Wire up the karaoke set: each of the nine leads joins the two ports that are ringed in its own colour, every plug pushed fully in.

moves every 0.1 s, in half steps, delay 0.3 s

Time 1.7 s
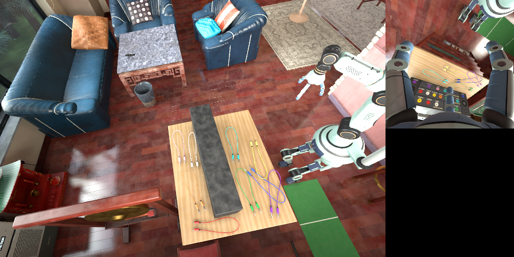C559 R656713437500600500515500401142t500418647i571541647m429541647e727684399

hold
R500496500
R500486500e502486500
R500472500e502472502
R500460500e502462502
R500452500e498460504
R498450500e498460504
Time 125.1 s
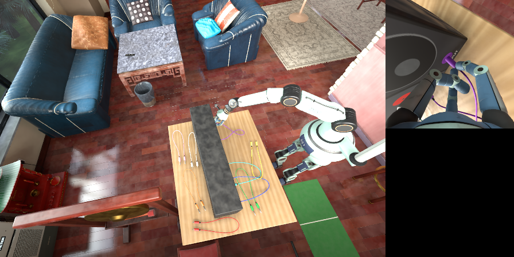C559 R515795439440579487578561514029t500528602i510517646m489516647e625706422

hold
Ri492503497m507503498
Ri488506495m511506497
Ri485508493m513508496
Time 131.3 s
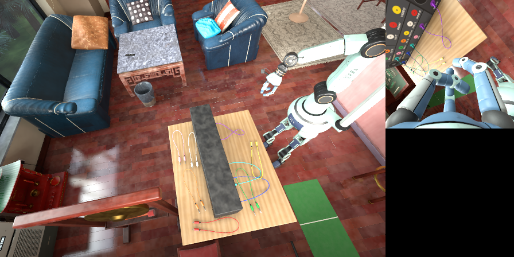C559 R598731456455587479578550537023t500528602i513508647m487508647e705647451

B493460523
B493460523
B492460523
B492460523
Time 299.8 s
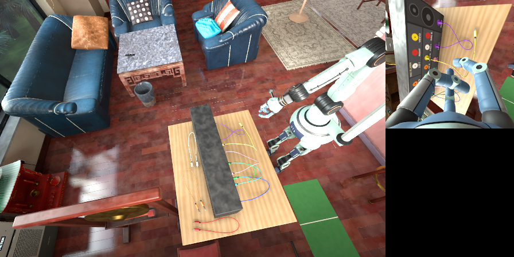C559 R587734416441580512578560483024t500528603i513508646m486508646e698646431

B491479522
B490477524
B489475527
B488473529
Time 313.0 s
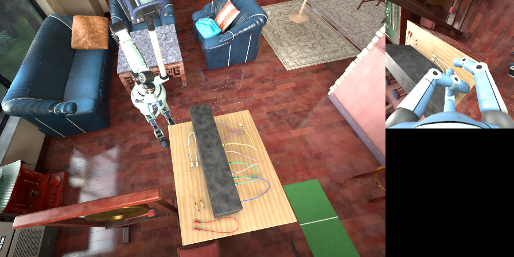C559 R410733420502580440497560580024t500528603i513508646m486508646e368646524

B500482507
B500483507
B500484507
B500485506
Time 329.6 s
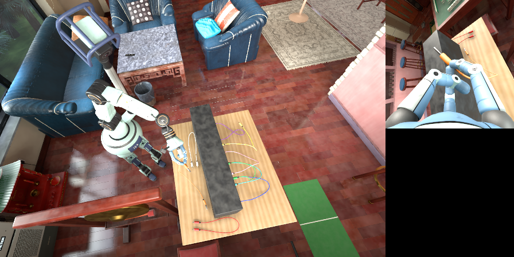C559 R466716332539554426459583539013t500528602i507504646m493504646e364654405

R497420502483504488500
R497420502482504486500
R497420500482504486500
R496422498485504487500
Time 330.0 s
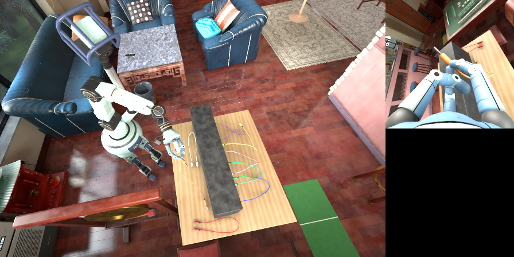C559 R465697332542541419467590529013t500528602i507504646m493504646e358651408

R492430499485504487500
R486434501485504487500
R478438501486504488500
R472444504487504490500
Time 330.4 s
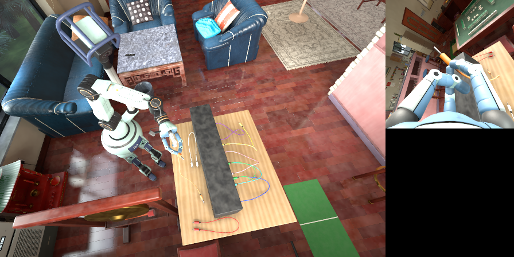C559 R464680332543526414478596518013t500528602i507504646m493504646e355650410

R465450504488504491500
R459454506490504493500
R453460508490504493500
R446466509491504495500
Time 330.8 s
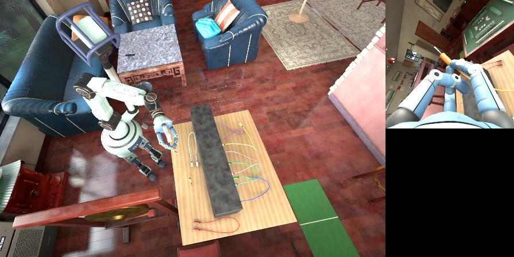C559 R459666332542513410486599508013t500528602i507504646m493504646e349649411

R439472512492504496500
R433476511492504496500
R425482515493502498500
R421488515493502498500
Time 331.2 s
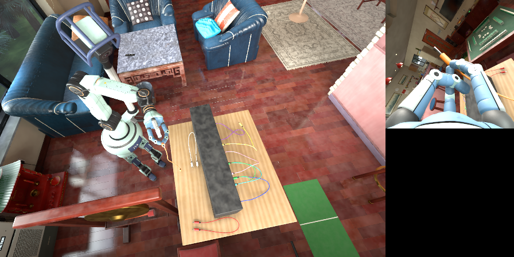C559 R447658334540505408491600501013t500528602i507504646m493505646e338647414

R414494516495504496500
R408498518496504498500
R403498519496504498500
R405500518496504495500
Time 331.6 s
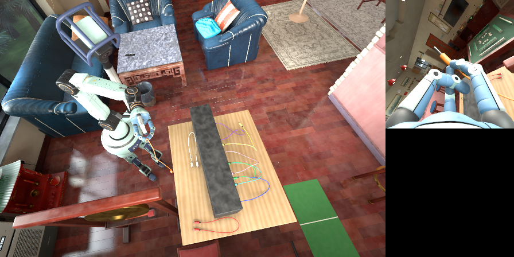C559 R431654338539499408493600496013t500528602i507504646m493505646e322647419

R412500517496504495500
R419500517496504495500
R425500515495504494500
R431500513495504494500
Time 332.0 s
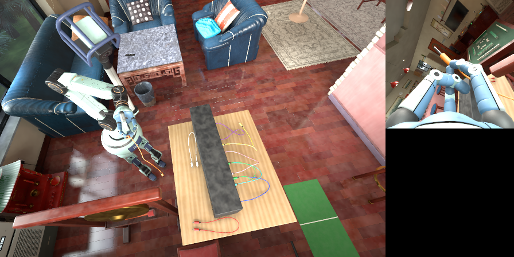C559 R410654342536494407496600492013t500528602i507504646m493505646e303651425

R439500512496504495500
R446500512496504495500
R452500509496504495500
R458500507496504495500
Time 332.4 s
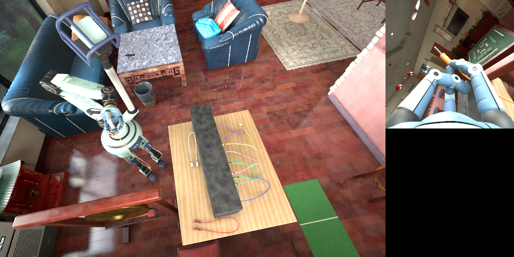C559 R393654345534489406500599489013t500528602i507504646m493505646e289657430

R465500507499504496500
R474500505499502496500
R480500503498502497500
R485500504
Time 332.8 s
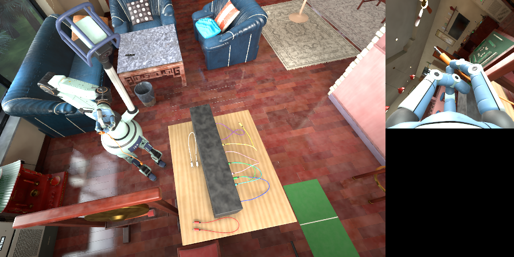C559 R383654348531485406504599486013t500528602i507504646m493505646e281662433

R494500502
hold
hold
hold
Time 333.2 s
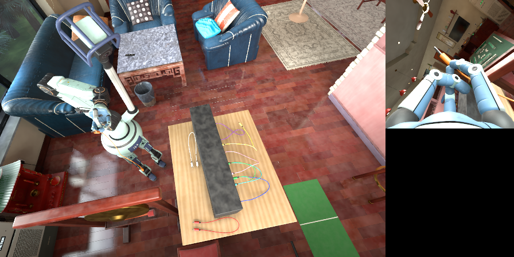C559 R379654349530484406505599485013t500528602i507504646m493505646e278664434

hold
hold
hold
hold
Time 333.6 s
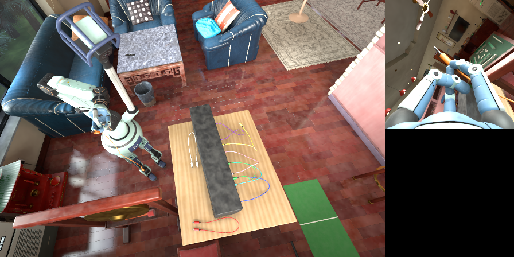C559 R379654349529484406505599485013t500528602i507504646m493505646e278664434

hold
hold
hold
hold
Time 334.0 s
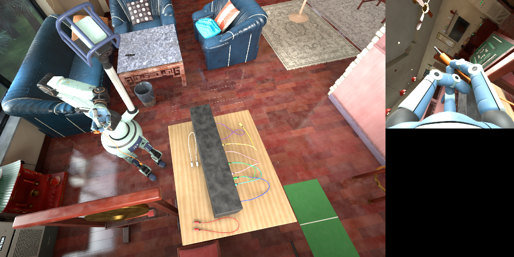C559 R379654349529484406505599485013t500528602i507504646m493505646e279664434

hold
hold
hold
hold
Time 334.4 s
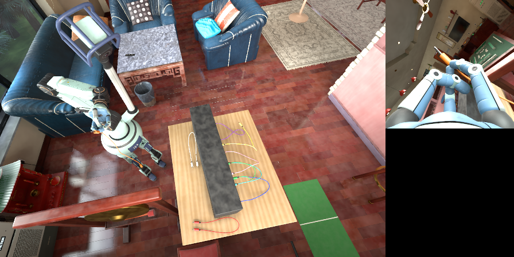C559 R379654349529484406505599485013t500528602i507504646m493505646e279664434

hold
hold
hold
hold
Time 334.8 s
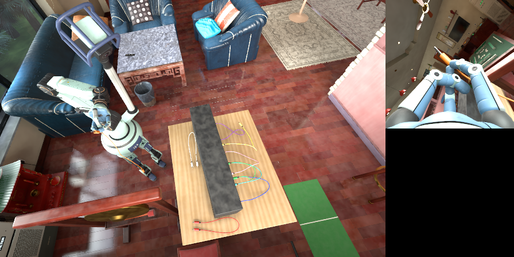C559 R379654348529484406505599485013t500528602i507504646m493505646e279664434

hold
hold
hold
hold
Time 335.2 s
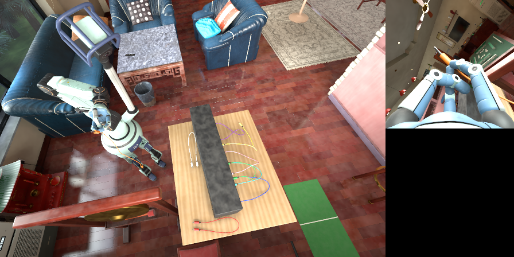C559 R379654348529484406505599485013t500528602i507504646m493505646e279664434

hold
hold
hold
hold
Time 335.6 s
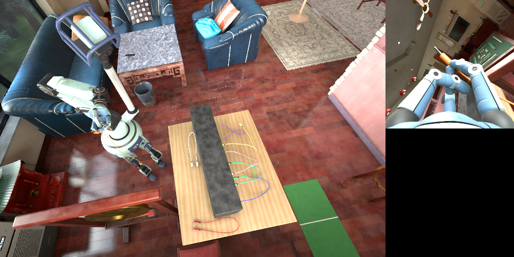C559 R379654349529484406505599485013t500528602i507504646m493505646e279664434

B497502496
B491505488
B483510477
B476515466
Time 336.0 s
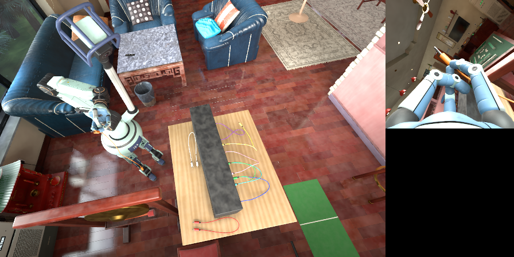C559 R379655348529484406505599485013t500528602i507504646m493505646e278664434

B469520455
B463524446
R498498504 B457528439
B453531433
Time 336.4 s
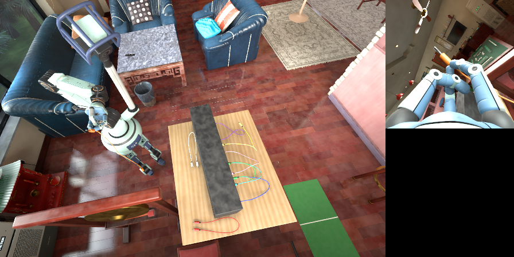C559 R369655353522484404504599484013t500528602i507504646m493505646e275664450

B450534428
B448536423
B447536422
B447536423
